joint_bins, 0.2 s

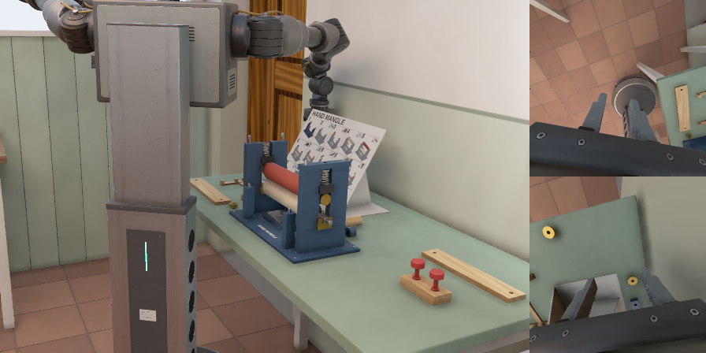R joints 92 30 -126 59 -59 19 -92, 628 -394 135, 0 0 -100, 58 -82 0, 68. L joints 122 50 -119 129 -75 13 -11, 417 332 318, 0 0 -100, 6 -100 0, 35. Torso joints 841. Base. Camera -1511 -491 582, 95 13 -27, 14 -99 3

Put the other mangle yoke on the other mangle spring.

124 143 129 145 134 116 129 157 128 128 128 128 128 128 128 80 128 128 128 128
